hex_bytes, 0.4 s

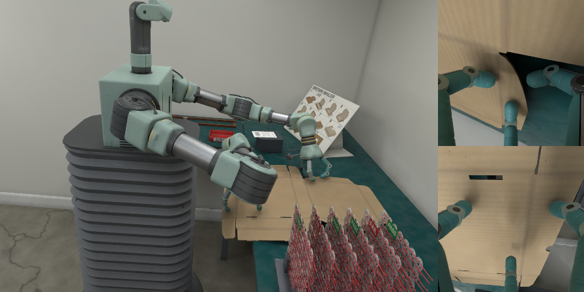R 130 639 968, 20 96 19, -83 6 56, 109, tips 0 -63 147, 53 31 146, -55 32 147. L 445 641 1163, 25 90 -37, -46 44 77, 43, tips 0 30 133, 26 -15 132, -25 -15 132. Base. Camera 661, 3 41 91, 100 -7 0

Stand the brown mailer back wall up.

7F980080480080080038D80080080080E80680B80080080080072986B82C817875B0B800800800800800800800800800800800800
